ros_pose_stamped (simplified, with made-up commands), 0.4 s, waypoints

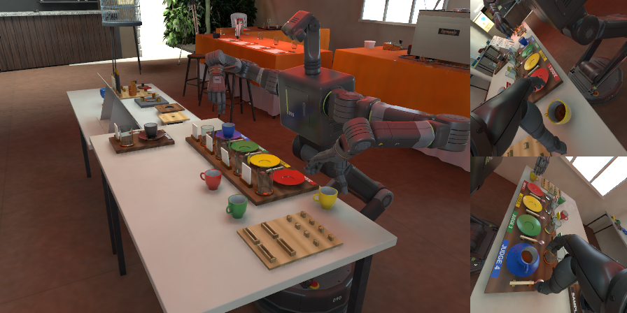R 300 -296 154, 0 0 -100, 37 93 0, 74, tips 14 2 124, 24 91 125, 6 92 126, -10 41 66, -21 39 59. L 245 375 89, 0 0 -100, 3 100 0, 96, tips 15 25 115, 21 -119 116, 4 -120 117, -12 -120 113, -28 -113 95. Base. Camera 976 1143 622, -42 -81 -40, -89 46 1
right_pose: {position: {x: 0.2999, y: -0.2964, z: 0.1545}, orientation: {x: -0.186, y: -0.983, z: 0.001, w: 0.001}}
right_gripper: {position: 0.0745}
right_thumb: {thumb_x: 0.0145, thumb_y: 0.0019, thumb_z: 0.1244}
right_index: {index_x: 0.0241, index_y: 0.0912, index_z: 0.1252}
right_middle: {middle_x: 0.0063, middle_y: 0.0916, middle_z: 0.1255}
right_ring: {ring_x: -0.0096, ring_y: 0.0406, ring_z: 0.0662}
right_little: {little_x: -0.0214, little_y: 0.0391, little_z: 0.0591}
left_pose: {position: {x: 0.2451, y: 0.3751, z: 0.0886}, orientation: {x: 0.016, y: 1.000, z: -0.002, w: 0.002}}
left_gripper: {position: 0.0960}
left_thumb: {thumb_x: 0.0148, thumb_y: 0.0249, thumb_z: 0.1155}
left_index: {index_x: 0.0214, index_y: -0.1188, index_z: 0.1161}
left_middle: {middle_x: 0.0040, middle_y: -0.1195, middle_z: 0.1169}
left_ring: {ring_x: -0.0124, ring_y: -0.1197, ring_z: 0.1131}
left_little: {little_x: -0.0278, little_y: -0.1135, little_z: 0.0955}
base: {forward: 0.0000, left: 0.0000, turn_left: 0.000}

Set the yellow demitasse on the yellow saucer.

right_pose: {position: {x: 0.3003, y: -0.2966, z: 0.1542}, orientation: {x: -0.186, y: -0.983, z: 0.001, w: 0.001}}
right_gripper: {position: 0.0742}
right_thumb: {thumb_x: 0.0146, thumb_y: 0.0025, thumb_z: 0.1244}
right_index: {index_x: 0.0241, index_y: 0.0914, index_z: 0.1252}
right_middle: {middle_x: 0.0063, middle_y: 0.0919, middle_z: 0.1255}
right_ring: {ring_x: -0.0096, ring_y: 0.0406, ring_z: 0.0657}
right_little: {little_x: -0.0212, little_y: 0.0392, little_z: 0.0588}
left_pose: {position: {x: 0.2453, y: 0.3764, z: 0.0817}, orientation: {x: 0.016, y: 1.000, z: 0.001, w: 0.003}}
left_thumb: {thumb_x: 0.0147, thumb_y: 0.0254, thumb_z: 0.1149}
left_index: {index_x: 0.0213, index_y: -0.1189, index_z: 0.1160}
left_middle: {middle_x: 0.0041, middle_y: -0.1196, middle_z: 0.1169}
left_ring: {ring_x: -0.0124, ring_y: -0.1198, ring_z: 0.1130}
left_little: {little_x: -0.0287, little_y: -0.1161, little_z: 0.0929}
